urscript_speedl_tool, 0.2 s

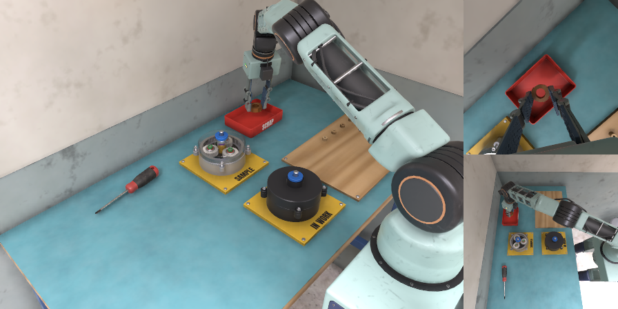R 71 645 1126, -7 98 20, 95 0 32, 39. Base. Camera 1583, -1 60 80, 100 1 0

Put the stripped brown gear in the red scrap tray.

speedl(in_tool([0.003, 0.001, 0.003, 0.00, 0.00, 0.00]), a=5)
rq_move(199)
set_base([0.000, 0.000, 0.00])
